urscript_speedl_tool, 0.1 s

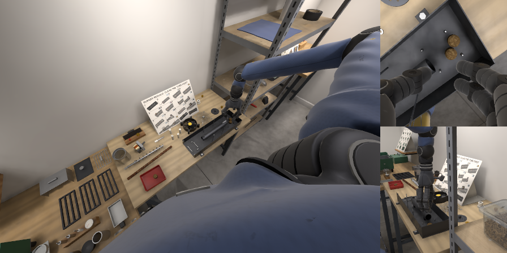R 315 776 641, 9 100 -2, 99 -9 -7, 35, tips 0 -30 177, 15 28 178, -15 28 178. Base. Head -24 55. Camera 1728, 0 82 57, 100 0 0

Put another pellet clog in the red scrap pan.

speedl(in_tool([0.022, 0.026, 0.089, -0.02, -0.04, 0.09]), a=5)
rq_move(196)
set_thumb([0.000, 0.000, 0.000])
set_index([0.000, 0.000, 0.000])
set_middle([0.000, 0.000, 0.000])
set_base([0.000, 0.000, 0.00])
set_head([0.00, 0.00])
